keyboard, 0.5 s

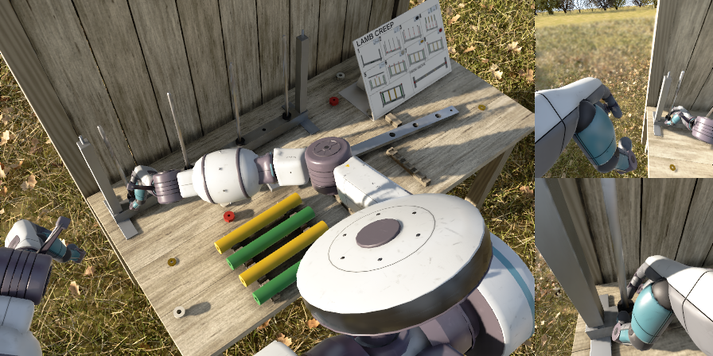R -467 1262 892, -56 82 -11, -18 0 98, 14, tips 25 33 133, 26 81 135, 9 55 82. L -455 892 514, 23 89 40, 86 0 -51, 25, tips 24 -27 133, 25 -90 135, 9 -54 92. Base. Camera 1326, -3 80 60, 100 4 0

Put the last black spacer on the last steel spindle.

R> f13 s1 x3 middle 0 -1 1
